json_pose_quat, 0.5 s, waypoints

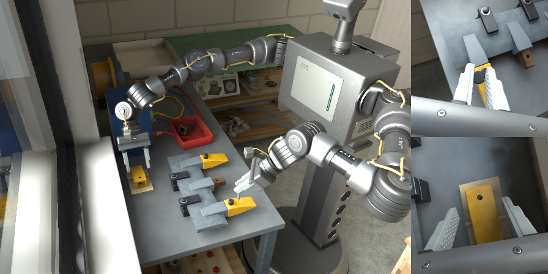R 745 -190 81, 9 49 -87, 98 -18 0, 62. L 534 138 164, 46 -41 -79, -67 -74 0, 16. Base. Camera 1033 759 934, -41 -69 -59, -87 50 2
{"right": {"position": [0.745, -0.190, 0.081], "rotation": [0.165, -0.742, -0.620, -0.196], "gripper": 0.062}, "left": {"position": [0.534, 0.138, 0.164], "rotation": [0.116, 0.881, -0.343, 0.304], "gripper": 0.016}, "base": [0.000, 0.000, 0.000]}

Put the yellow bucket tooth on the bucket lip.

{"right": {"position": [0.749, -0.176, 0.037], "gripper": 0.056}, "left": {"position": [0.534, 0.137, 0.164], "gripper": 0.001}}
